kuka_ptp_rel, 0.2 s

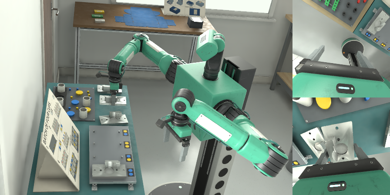R joints 109 88 -110 134 -90 89 -113, 376 -397 71, 0 0 -100, -37 -93 0, 80. L joints 127 65 -95 106 -66 113 -135, 474 379 337, 0 0 -100, 0 -100 0, 110. Torso joints 588. Camera 1174 1302 1228, -44 -74 -51, -89 45 12

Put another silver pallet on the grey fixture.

R: PTP_REL {A1 6.67, A2 -8.06, A3 -5.71, A4 -0.65, A5 3.34, A6 -2.20, A7 19.57}
R: GRIP(69.9)
L: PTP_REL {A1 0.10, A2 0.00, A3 -0.31, A4 -0.01, A5 -0.04, A6 -0.18, A7 -0.10}
